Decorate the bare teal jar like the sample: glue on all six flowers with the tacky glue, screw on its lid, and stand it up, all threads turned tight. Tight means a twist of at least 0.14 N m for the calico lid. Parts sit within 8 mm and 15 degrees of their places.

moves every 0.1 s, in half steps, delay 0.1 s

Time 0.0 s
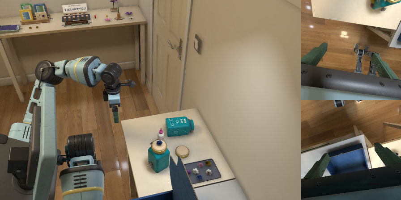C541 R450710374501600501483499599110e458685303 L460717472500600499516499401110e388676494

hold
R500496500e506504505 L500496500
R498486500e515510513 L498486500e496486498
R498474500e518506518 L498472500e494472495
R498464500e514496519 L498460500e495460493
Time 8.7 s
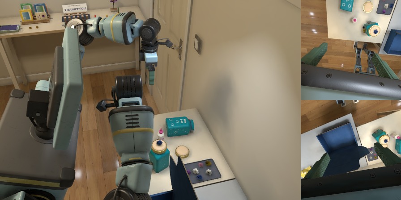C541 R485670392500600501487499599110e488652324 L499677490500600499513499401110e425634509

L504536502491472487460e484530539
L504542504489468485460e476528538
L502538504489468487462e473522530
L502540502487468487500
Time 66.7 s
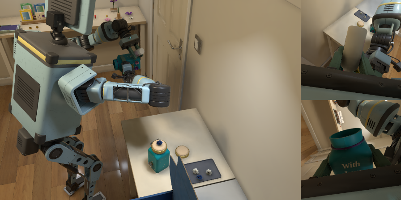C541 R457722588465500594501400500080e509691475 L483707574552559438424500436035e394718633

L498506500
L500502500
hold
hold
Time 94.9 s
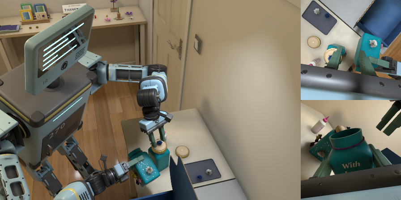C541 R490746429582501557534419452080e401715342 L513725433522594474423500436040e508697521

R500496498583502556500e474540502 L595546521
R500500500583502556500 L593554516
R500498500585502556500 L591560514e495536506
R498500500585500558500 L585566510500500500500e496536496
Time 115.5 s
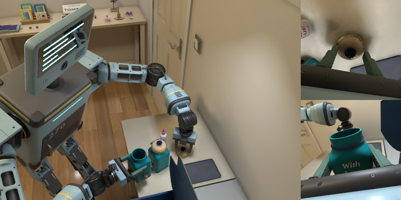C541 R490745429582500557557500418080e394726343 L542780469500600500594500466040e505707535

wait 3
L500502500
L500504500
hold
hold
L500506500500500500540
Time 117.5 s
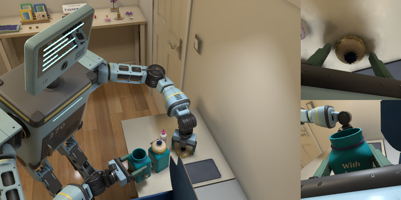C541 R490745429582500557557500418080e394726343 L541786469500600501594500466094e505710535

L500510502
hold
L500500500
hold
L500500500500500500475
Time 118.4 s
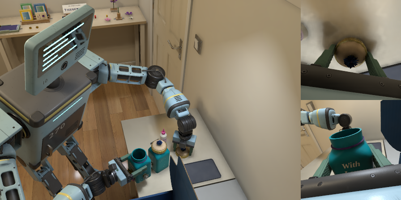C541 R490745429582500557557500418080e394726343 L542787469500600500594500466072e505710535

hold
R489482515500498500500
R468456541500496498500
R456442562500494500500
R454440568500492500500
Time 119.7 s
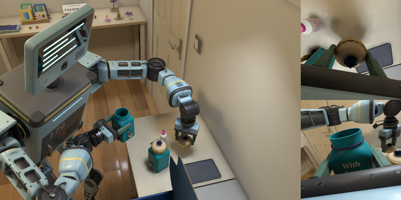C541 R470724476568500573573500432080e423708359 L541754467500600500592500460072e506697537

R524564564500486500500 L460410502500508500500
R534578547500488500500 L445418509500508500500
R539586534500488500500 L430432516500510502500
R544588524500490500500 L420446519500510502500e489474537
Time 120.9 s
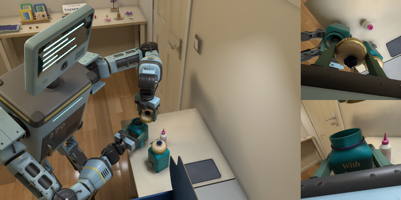C541 R486757488558499581581500442080e416747378 L489736485500600501582500443072e497689561

L454532520500504502500
L479536510e493506513
L494528501500502500500
L500512498
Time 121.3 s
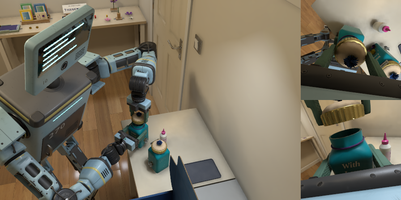C541 R486757488558499581581500442080e416747378 L485742487500600500582500442072e496691564

hold
hold
L500510500
L500520500
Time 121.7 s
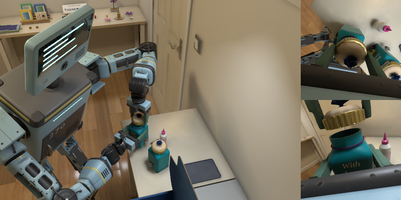C541 R486757488558499581581500442080e416746378 L485744487500600500581500442072e496691563

L500514502
L500504502
R500498500500500500500 L500500500
hold
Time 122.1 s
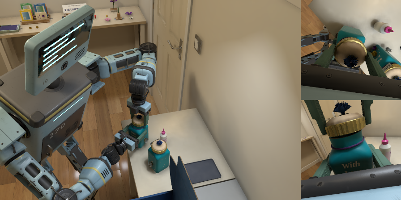C541 R486757488558500581581500442080e416746378 L485745487500600500581500442072e496692564

hold
L494500495
L491502493
L492508495
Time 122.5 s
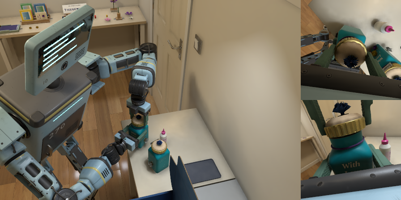C541 R486757488558500581581500442080e416746378 L484745486500600500581500442072e497692563

L498514500
L500516500
L500516500
L500514500
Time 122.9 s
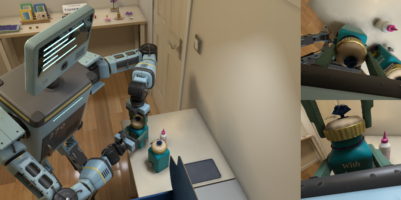C541 R487757488558500581581499442080e417745378 L483748486499600500581501442072e497693562

hold
hold
L502500500500542498500
L502500500500584500500
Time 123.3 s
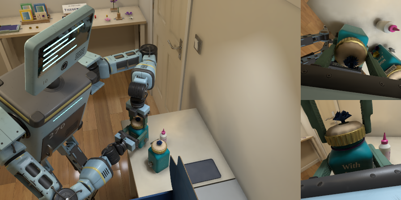C541 R487757488558500581581499442080e416746378 L483749486499600500573501432072e497694562

L502500500500600500500
L502500500498602500500e498496502
Re502496498 L500500500498602500500
L500500500498602500500
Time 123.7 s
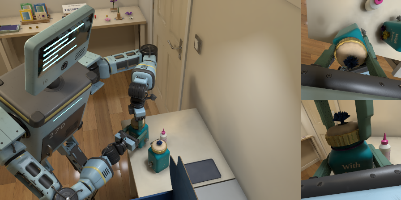C541 R487758488558501581581498442080e418744377 L483749486499600502496502400072e497694562

L500500500498600500500
L500498500498600500500
L500498500498602502500e497496508
L500498500498602504500
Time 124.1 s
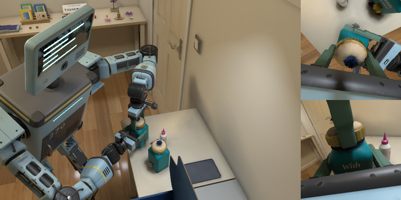C541 R487758488558501582582499442080e419743377 L483749486500600502435501424072e497694562

L500498500498600504500
L500498500498600502500
L500498502498602502500e495496508
L500498502500602502500
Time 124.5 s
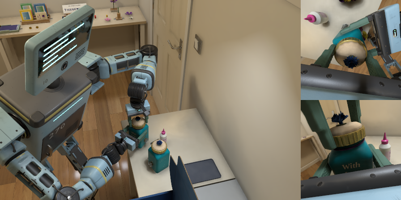C541 R487757488558501582582500442080e418743377 L483749486501600500400501490072e497694562

L500498502500602502500
L500498502502602502500
L502498502502600502500e500496500
L502500502500600502500
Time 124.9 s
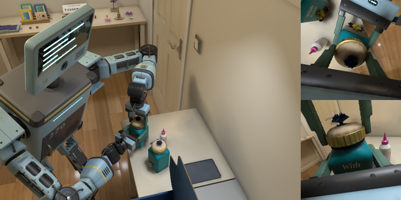C541 R487757488558500581581500442080e418744378 L483749486500600500428500570072e497694562

L502498502500600502500
L502498502500600500500
L502498500500602500500e500496500
L502498500500600500500
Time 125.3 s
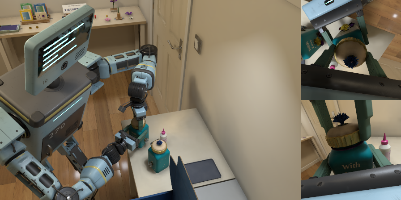C541 R487757488558500581581500442080e418744378 L483749486499600501497499600072e497694562

L502498500500600500500
L502498500500594500500
L502498500498560500500
hold
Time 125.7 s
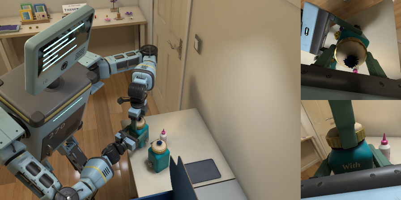C541 R487757488558500581581500442080e418744377 L483749486500600501549499587072e497695562

hold
hold
L502496500498538500500e498492504
Re492510501 L502496500498576500500
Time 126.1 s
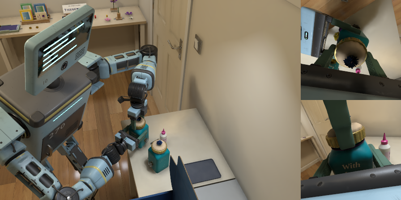C541 R487757488558500581581500442080e418743377 L483749486500600501566499575072e497694562

L502496500498590500500
L502498498500592502500
L502498498500592502500
L500496500498586502500
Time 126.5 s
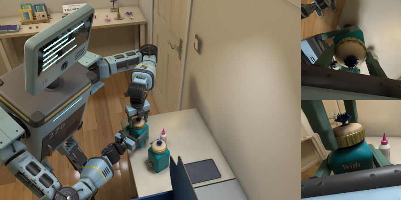C541 R487757488558500581581500442080e418744377 L483749486500600501599500516072e497694562

L500496500498554502500
hold
hold
hold
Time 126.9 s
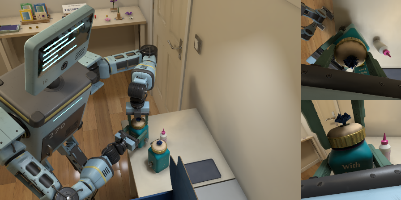C541 R487757488558500581581500442080e418744377 L483749486500600501600500500072e497695562

L500496498500500500514
hold
L500498500
hold
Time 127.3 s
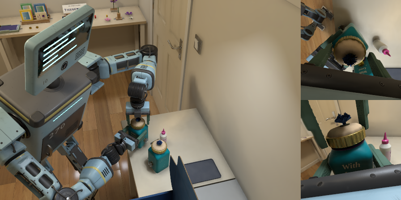C541 R486758488558500582582500442080e417745378 L483749486500600501600500500086e497695562

L500502502498476500500
L500502500498436500500e498494502
L498500500500408500500
L498498500500400500500
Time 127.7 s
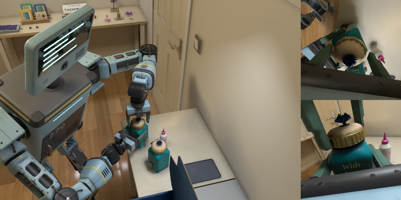C541 R486757488558500581581500442080e417745377 L483749486500600500591500540086e497694563

L500500500500400498500
L500500500500400498500e500496498
L500500500500400500500
L500500500500400500500
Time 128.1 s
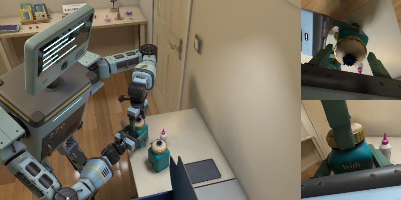C541 R486757488558500581581500442080e417745378 L483749486500600500529500596086e497694563

L500502500500422500500
L500500500500462500500
hold
hold
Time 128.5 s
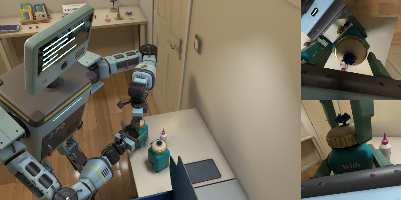C541 R486757488558500581581500442080e417745378 L483749486499600500503500600086e497694563

L500500500500502500483
hold
hold
hold
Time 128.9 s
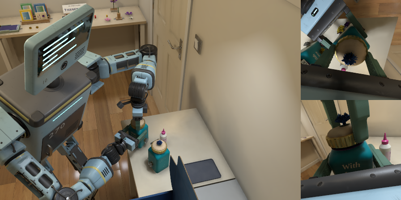C541 R486757488558500581581500442080e417745378 L483749486499600500504500600072e497694563

L498500500500504500500
L498500500500534500500
L500500500500566500500
L500500502500580500500e500494502
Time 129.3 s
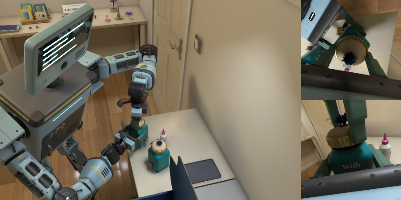C541 R486757488558500581581499442080e417745378 L483749486500600500528500596072e497695563

L500498502500582500500
L500498502500580500500
R498498498 L500498502500582500500
L498498502502584502500
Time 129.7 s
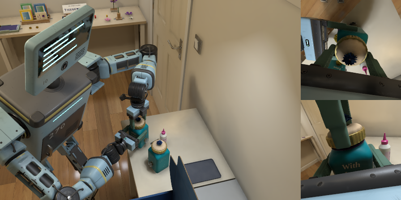C541 R487758488559500581581499441080e419743378 L484749486500600500578500563073e497694563

L498498502502580502507e500496500
L498500502500550500506
L500498502500520500500
L500500500
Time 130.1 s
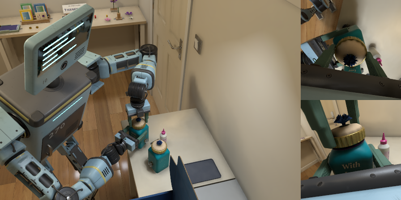C541 R487758488559500580580500441080e417744378 L483749486500600500595500531073e497694563

hold
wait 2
L500498500500504500522
hold
hold
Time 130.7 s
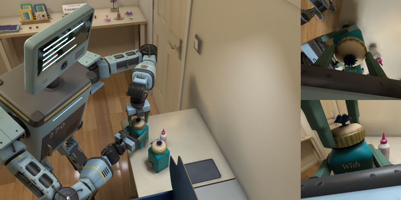C541 R486758488558500581581500442080e417745378 L483749486500600500595500531082e497694562

hold
L498486500
L498460500
L502440500
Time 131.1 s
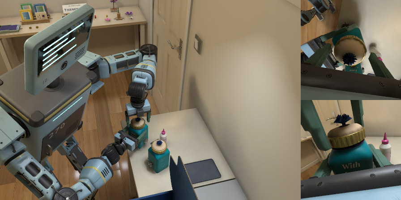C541 R486757488558500582582500442080e417745378 L483746486500600501595500530094e497692562

L508430503
R500502500 L525434510
R500506500 L550444521
R500508500 L566454528
